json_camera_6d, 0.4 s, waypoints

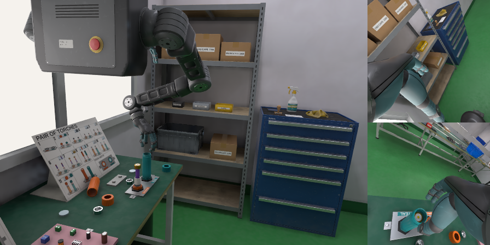R -176 115 1165, -5 97 23, 71 20 -68, 60, tips 15 9 125, 24 84 126, 7 84 126, -10 41 66. L -216 -378 1483, -5 97 23, -77 11 -63, 96, tips 15 12 123, 21 -106 124, 4 -106 125, -13 -107 122. Base. Camera 563, 4 -97 -22
{"right": {"position": [-0.176, 0.115, 1.165], "rotation": [0.704, -0.133, 0.698, 0.709, 0.199, -0.677], "gripper": 0.060, "thumb": [0.015, 0.009, 0.125], "index": [0.024, 0.084, 0.126], "middle": [0.007, 0.084, 0.126], "ring": [-0.010, 0.041, 0.066]}, "left": {"position": [-0.216, -0.378, 1.483], "rotation": [0.638, 0.208, -0.742, -0.769, 0.107, -0.631], "gripper": 0.096, "thumb": [0.015, 0.012, 0.123], "index": [0.021, -0.106, 0.124], "middle": [0.004, -0.106, 0.125], "ring": [-0.013, -0.107, 0.122]}, "base": [0.000, 0.000, 0.000]}

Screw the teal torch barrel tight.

{"right": {"position": [-0.177, 0.140, 1.171], "rotation": [0.706, -0.131, 0.696, 0.707, 0.199, -0.679], "gripper": 0.053, "thumb": [0.015, 0.013, 0.124], "index": [0.024, 0.083, 0.125], "middle": [0.006, 0.082, 0.125], "ring": [-0.010, 0.041, 0.066]}, "left": {"position": [-0.216, -0.377, 1.482], "rotation": [0.638, 0.207, -0.742, -0.769, 0.107, -0.631], "gripper": 0.096, "thumb": [0.015, 0.012, 0.123], "index": [0.021, -0.106, 0.124], "middle": [0.004, -0.106, 0.125], "ring": [-0.013, -0.107, 0.122]}, "base": [0.000, 0.000, 0.000]}
